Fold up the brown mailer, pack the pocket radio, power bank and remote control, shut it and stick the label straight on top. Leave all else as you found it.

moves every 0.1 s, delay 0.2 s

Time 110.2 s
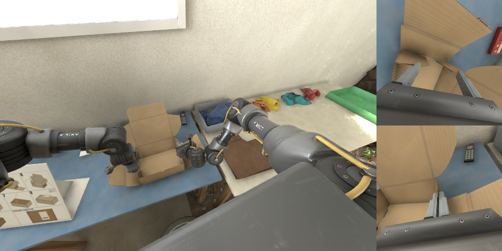C548 R488663361451550571585511551002e561587348 L433656326484593532456464582088e394562289

L499510501493500497504
L498511502490501495500e497502498
R498503500500499499513 L498511502490501495503e499502499
L498510501494500497500e501504500
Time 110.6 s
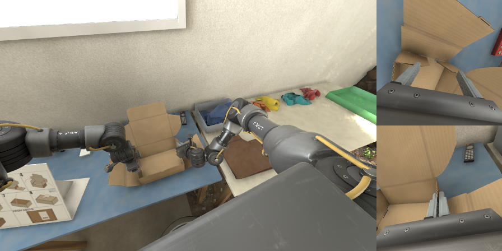C548 R488663361451550571585511551002e561587348 L433657327488596524455473585090e393561288

L499508500498500499500
L499507499
R498500501500500499515
R499500501
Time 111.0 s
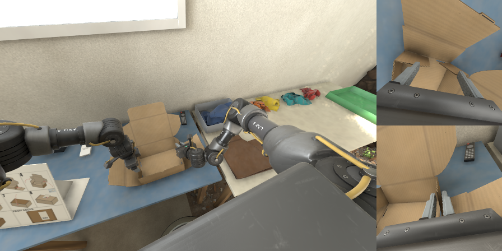C548 R488664361451550571585510552015e561587348 L433658327491598518455480587093e393561288

R499500501500500500500
hold
R500500500499500500505
R501492498494504500500e521498500 L500509496497499499500
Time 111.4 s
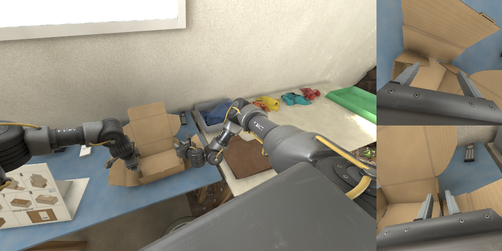C548 R488664361451551571585510552030e561587348 L433658327491598518455480587093e393561288

R502482495488508501508e543502497 L502510493495499498481
R503479494486509502500e552509492 L503512491493500497500
R505482496489506502500e546514488 L504513493493502497500
R504487496491503501500 L502511497493503497500
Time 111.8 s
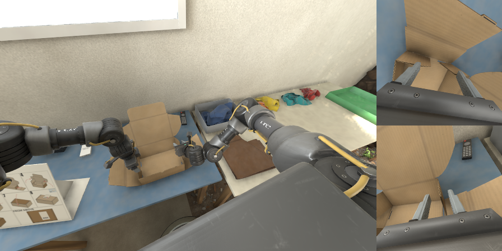C548 R488659360455557569588515544043e568587348 L434658326492599515454483587082e393561288

R503489497492502500500 L502512498493504497500
R502490496492502500500 L501513498493505497500
R504490497492502500510 L501513497493505496483
R508489496490501500500e504518490 L501515497491504496500
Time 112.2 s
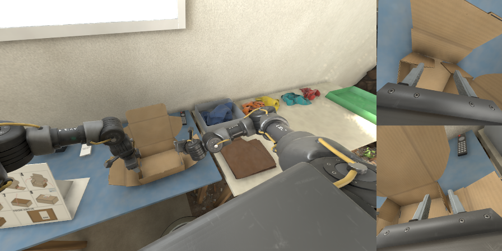C548 R490653358458565564590522537043e583593343 L435659325495599509457489590073e393562289

R514488494489499500500e500499500 L501515497488504495500
R518487491487497499500e501482510 L501513498487504495500
R519488490487496499500 L500514498486503495500
R524488492484496499507 L500514499489502496490
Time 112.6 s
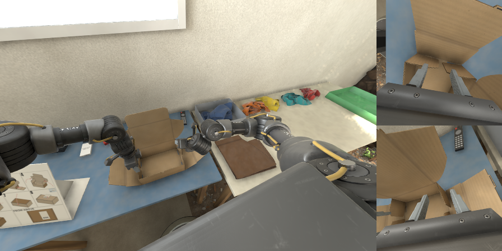C548 R494648354457572555590527534053e586599339 L436660323501600499462501592054e394562289

R535486494480494500500
R545486500479493502500 L499510501497501499500
R549490508481493504500
R549497517484494506500
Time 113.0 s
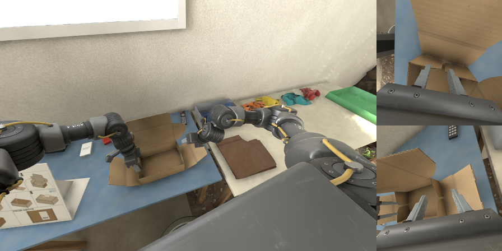C548 R507642351455582535588535532060e595589341 L437661322505599489464512593042e397564291

R547505522486494506500 L498510502
R542517521490496504500
R536532517494498502500
R530543514497499501500
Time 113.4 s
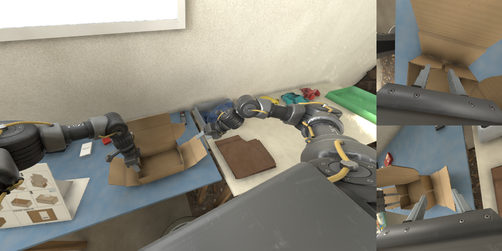C548 R527643357446584512582548530060e622579329 L436661322505599488465513593042e397564291

R527549512
R519540510
R510523506
hold
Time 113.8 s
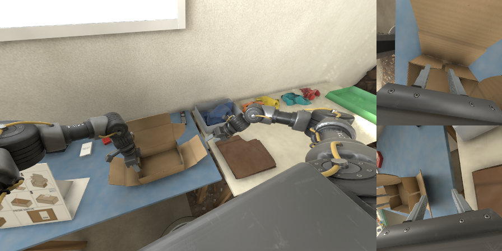C548 R539660361445583509581550530060e625582324 L436661322505599488465513593042e397564291

hold
hold
hold
hold
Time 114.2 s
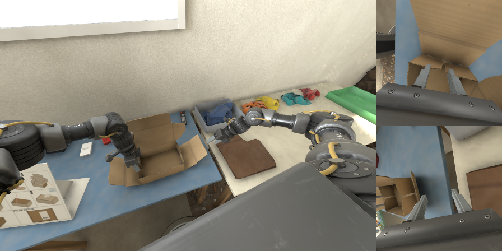C548 R540661362445583509581550530060e626583324 L436661322505599488465513593042e397564291

R497501503
R497502504
R497502504
hold
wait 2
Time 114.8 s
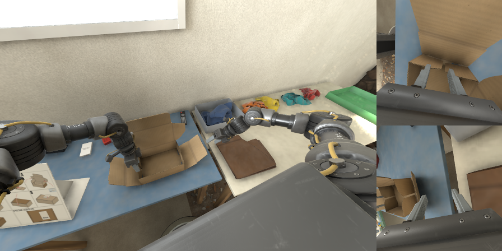C548 R539661362445583509581550530060e625583324 L436661322505599488465513593042e397564291

R484509496
R470515490500501500488
R463508487
R467492490500500499495e485505511
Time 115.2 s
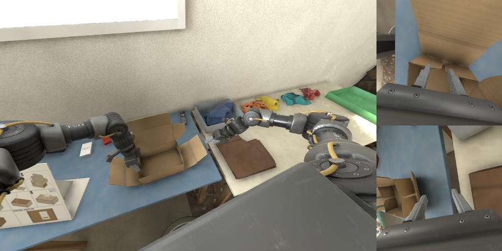C548 R534664360445583510581550530060e622586325 L436661322505599488465513593042e397564291

R470478492500500498500e485496515
R470472491501500496524
R468473490502500493500
R464477490503500490500
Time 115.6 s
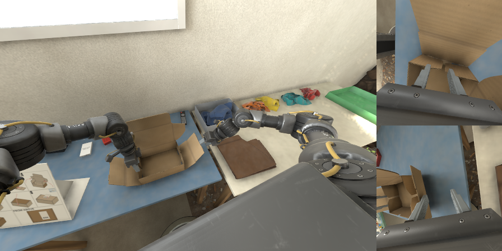C548 R522657356447584511583548530069e616587330 L436661322505599488465513593042e397564291

R461483489503500488500
R459487489504500488500e435492535
R459491488504500487500e426481536
R460496488504500485500e416473533
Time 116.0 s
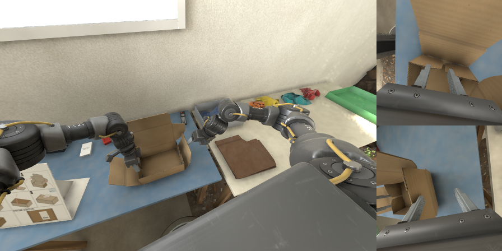C548 R508649351460590515588534532074e596586342 L436661322505599488465513593042e397564291

R461503489505500483500e409469527
R464511490506500483500e407469516
R472519492505500485500e421476506
R479526494504500487500e435484499
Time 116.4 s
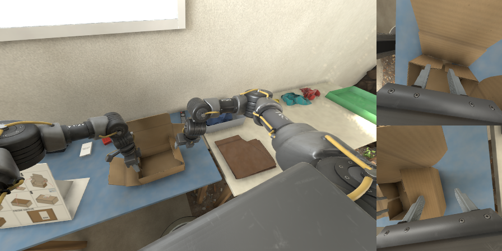C548 R495649346476595521593516533074e571577351 L436661322505599488465513593042e397564291

R487533497502500492500e457493496
R492535499500500496495e474499496
R496535500e488508496 L497509501
R499531501499500500480
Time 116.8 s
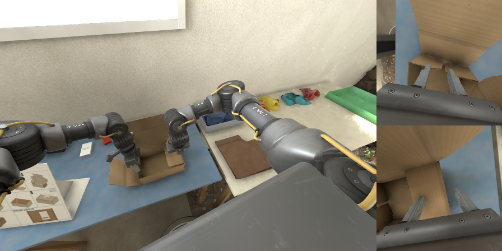C548 R488659344490596527594500534074e545570352 L437661322505599488465513593042e398564291

R501528502
R504525503500500500486
R504522504
R505520504500500499493
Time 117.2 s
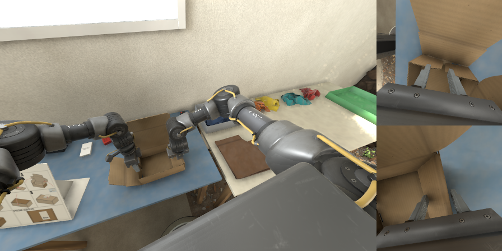C548 R488671344490596526594500534041e543576350 L436661322505599488465513593042e397564291

R504511505
R504502505501499500484
R503496506502500501500
R505496507503500500500 L498510501
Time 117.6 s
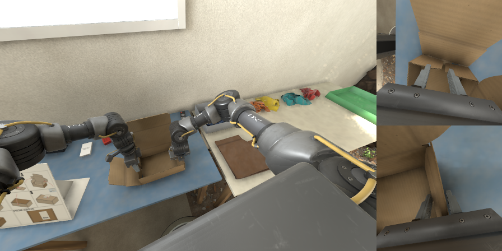C548 R490675344490596527594500534027e545579350 L437661322505599488465513593042e398564291

hold
R502499505501500499500
hold
R502501503500500499490
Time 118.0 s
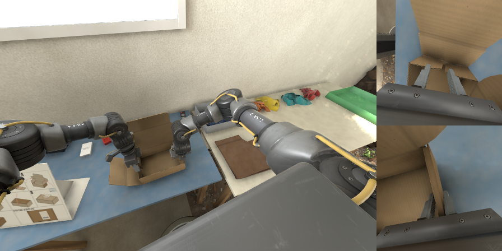C548 R491674346489595529594500534020e547578350 L437661322505599488465513593042e398564291

R502501503500500499490
R502501503500500499490
R500501502500500500492
hold
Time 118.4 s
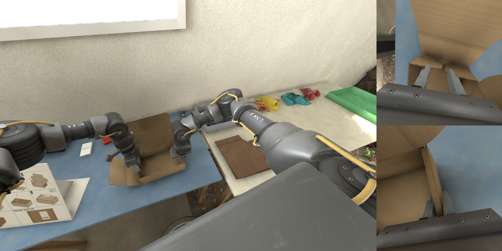C548 R491674346489595529594500534013e547578350 L436661322505599488465513593042e397564291

hold
R497502501
R497506501500501500497
R497511501
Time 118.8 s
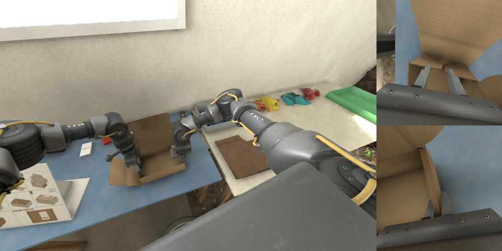C548 R491674346490595529594499535009e547578350 L436661322505599488465513593042e397564291

R497513501
R497517501 L497510500
R497521501500501500504
R497521501
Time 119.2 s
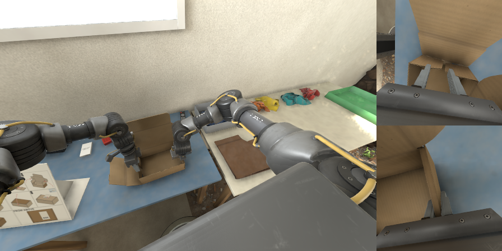C547 R491675347489595529594500535010e546579350 L436661323505599488465513593042e397564292

hold
hold
R497512501
R497512501501501501510
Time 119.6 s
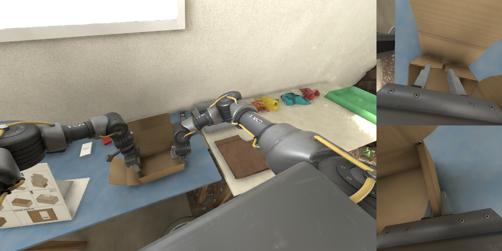C547 R491677347490595528594500535009e546581350 L436661323505599488465513593042e397564292

R497511501501501501505
hold
R498510503
hold
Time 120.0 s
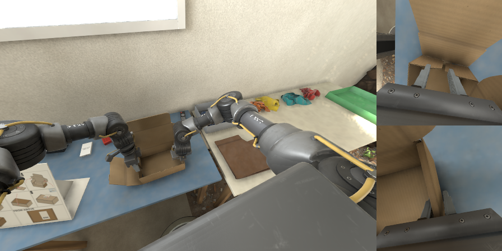C548 R491677346489596526594501535019e547581350 L436661323505599488465513593042e397564291

hold
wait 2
R498501503 L497493500500500500500
R498494503503502500494 L496476500501503499505
R498494503 L495463500508515497500
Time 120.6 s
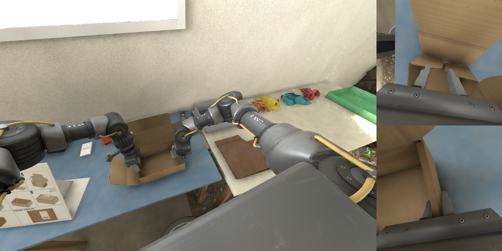C548 R491677346489596526594501535014e548581350 L436660322504599488465513593044e397563291

R501496501 L495461497516528496506
R510498501502500500500 L495467495521536495500e460472474
R518499505 L492473495522538495506e460477469
R523500509 L485481496522538497500e459487464
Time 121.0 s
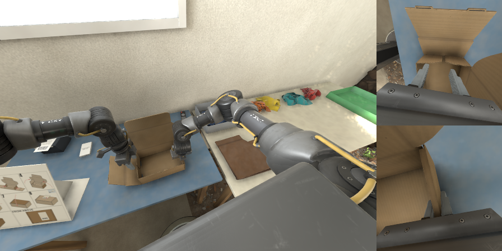C548 R492675346490595528594500534009e548580349 L435648321507600501490500599050e390555286

R524501510500500501497 L481486496522538498507
R524500509500500500506e525494503 L475492494522538500500
R522500508500500500510e523494502 L470496492522539501508
R514499504501500500503 L466501490523539503500
